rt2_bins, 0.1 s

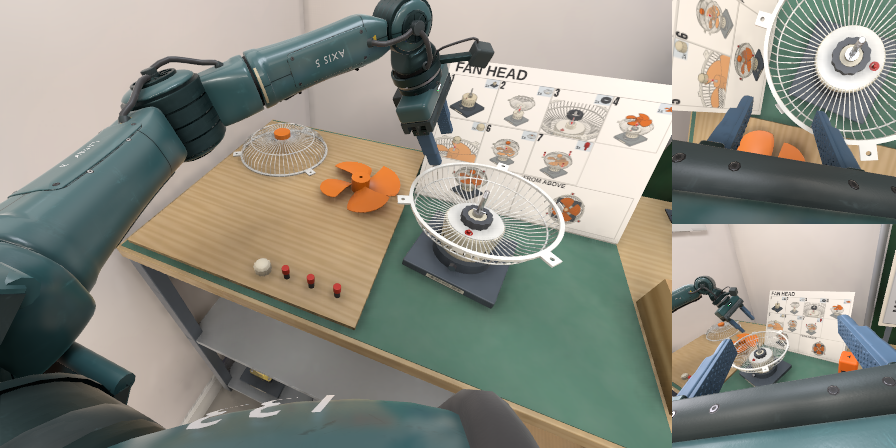R 336 -330 1255, 86 50 -7, 50 -86 8, 110. L 624 54 1063, 28 -40 -88, -95 3 -31, 65. Base. Head 23 45. Camera 105 32 1343, 66 28 -70, 39 -92 0

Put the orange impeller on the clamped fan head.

0 128 128 128 128 128 128 0 134 142 122 112 129 153 105 128 128 128 128 128
